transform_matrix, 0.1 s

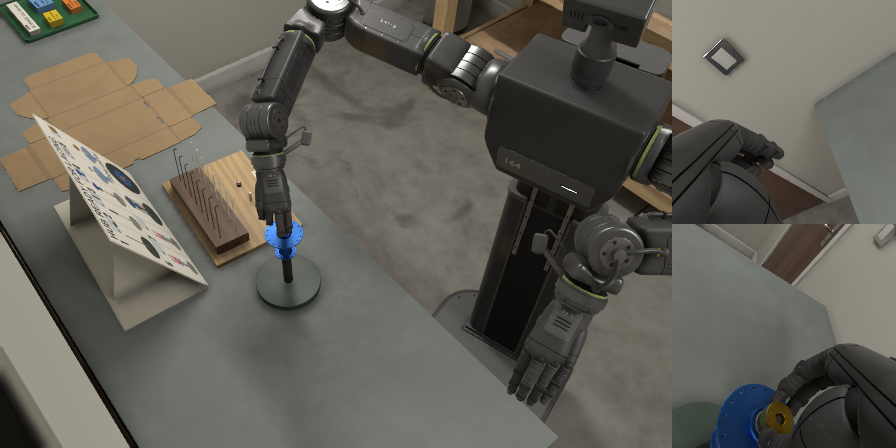R 459 -369 199, -1 -2 -100, 68 73 -2, 18, tips 15 28 103, 20 59 105, 5 59 105, -8 34 52, -17 33 47. L 545 160 347, 0 0 -100, -100 0 0, 81, tips 13 10 103, 18 -89 104, 3 -90 105, -11 -90 102, -24 -88 86. Base. Camera 1061 201 1155, -52 -39 -76, -60 80 0
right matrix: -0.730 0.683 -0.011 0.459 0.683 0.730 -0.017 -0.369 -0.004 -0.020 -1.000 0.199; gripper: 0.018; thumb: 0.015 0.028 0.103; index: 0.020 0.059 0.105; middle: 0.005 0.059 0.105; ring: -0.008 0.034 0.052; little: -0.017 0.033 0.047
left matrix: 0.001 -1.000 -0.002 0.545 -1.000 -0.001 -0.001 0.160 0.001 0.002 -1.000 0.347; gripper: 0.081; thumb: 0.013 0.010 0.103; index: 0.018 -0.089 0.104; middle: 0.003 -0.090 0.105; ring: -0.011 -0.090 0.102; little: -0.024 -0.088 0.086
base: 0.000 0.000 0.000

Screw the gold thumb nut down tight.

right matrix: -0.356 0.934 -0.003 0.461 0.934 0.356 -0.003 -0.369 -0.002 -0.004 -1.000 0.199; gripper: 0.003; thumb: 0.013 0.037 0.101; index: 0.019 0.052 0.103; middle: 0.005 0.049 0.102; ring: -0.008 0.034 0.050; little: -0.017 0.033 0.045
left matrix: 0.001 -1.000 -0.003 0.545 -1.000 -0.001 0.001 0.159 -0.001 0.003 -1.000 0.347
